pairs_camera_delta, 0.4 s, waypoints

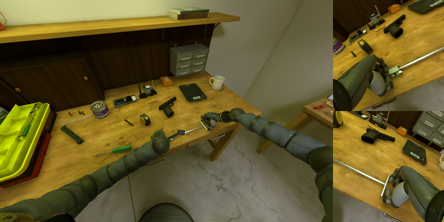R 247 97 765, -24 74 63, -39 -66 64, 11, tips 16 29 106, 17 66 108, 6 43 74, -10 41 66, -22 39 60. L -10 178 689, 22 61 76, 40 66 -64, 1, tips 17 -36 104, 19 -60 106, 6 -44 70, -10 -41 63, -21 -39 57. Head 3 46. Camera 614, 0 -69 -72

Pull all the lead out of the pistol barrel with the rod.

R: position x=-28 y=+13 z=-6 rotation rx=-0.4 ry=-0.3 rz=+0.0 grip=+2 thumb thumb_x=+3 thumb_y=-2 thumb_z=+2 index index_x=+0 index_y=-1 index_z=+0 middle middle_x=+0 middle_y=+0 middle_z=+0 ring ring_x=+0 ring_y=+0 ring_z=-1 little little_x=+0 little_y=+0 little_z=+0 | L: position x=+1 y=+0 z=+1 rotation rx=+0.0 ry=+0.4 rz=-0.1 grip=-1 thumb thumb_x=+2 thumb_y=-14 thumb_z=-7 index index_x=+2 index_y=+12 index_z=-7 middle middle_x=+0 middle_y=+0 middle_z=-4 ring ring_x=+0 ring_y=-1 ring_z=-5 little little_x=+1 little_y=-1 little_z=-3
